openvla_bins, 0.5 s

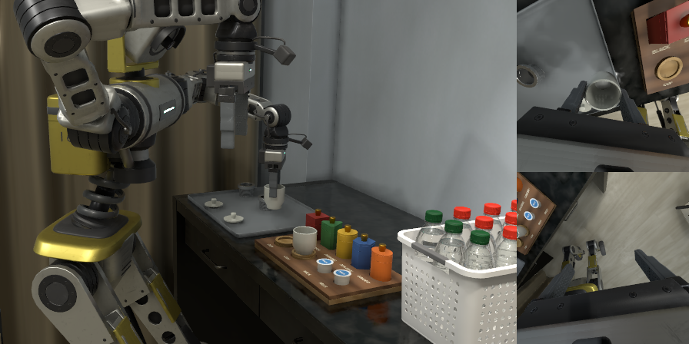R -39 -63 1025, -2 97 24, -15 23 -96, 110. L 45 50 1722, -2 97 24, -14 24 -96, 57. Base. Camera 576, 2 -97 -24

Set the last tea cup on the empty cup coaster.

128 128 128 128 128 128 255 145 158 41 128 128 128 121 128 128 128
